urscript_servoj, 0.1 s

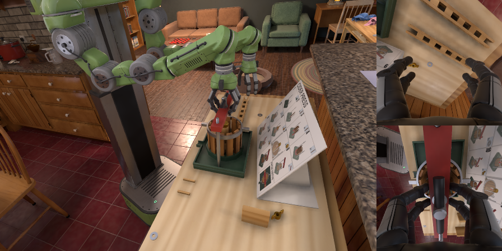R joints -28 33 53 28 119 149 126, 574 63 241, 0 0 -100, 94 35 0, 34, tips 18 -24 146, 18 25 146, -18 25 146, -18 -24 146. L joints 25 -3 80 33 56 -142 -10, 501 393 171, 0 -1 -100, -76 65 0, 105, tips 18 60 147, 18 -61 147, -18 -61 147, -18 61 147. Torso joints 717. Base. Camera 956 -526 668, -58 58 -58, 75 65 -11
servoj([-0.4877, 0.5673, 0.9314, 0.4806, 2.0700, 2.6049, 2.2058]) # right
rq_move(187) # right
set_thumb([0.018, -0.024, 0.146]) # right
set_index([0.018, 0.025, 0.146]) # right
set_middle([-0.018, 0.025, 0.146]) # right
set_ring([-0.018, -0.024, 0.146]) # right
servoj([0.4370, -0.0546, 1.4043, 0.5704, 0.9773, -2.4845, -0.1684]) # left
rq_move(43) # left
set_thumb([0.018, 0.060, 0.147]) # left
set_index([0.018, -0.061, 0.147]) # left
set_middle([-0.018, -0.061, 0.147]) # left
set_ring([-0.018, 0.061, 0.147]) # left
set_torso([0.717])
set_base([0.000, 0.000, 0.0000])

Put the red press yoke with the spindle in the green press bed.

servoj([-0.4877, 0.5754, 0.9306, 0.4730, 2.0666, 2.6082, 2.2023]) # right
rq_move(182) # right
set_thumb([0.018, -0.026, 0.146]) # right
set_index([0.018, 0.026, 0.146]) # right
set_middle([-0.018, 0.026, 0.146]) # right
set_ring([-0.018, -0.026, 0.146]) # right
servoj([0.4364, 0.1285, 1.1878, 0.4970, 0.7962, -2.2450, 0.0624]) # left
rq_move(70) # left
set_thumb([0.018, 0.057, 0.147]) # left
set_index([0.018, -0.050, 0.147]) # left
set_middle([-0.018, -0.049, 0.147]) # left
set_ring([-0.018, 0.049, 0.147]) # left
set_base([0.000, 0.000, -0.0003])
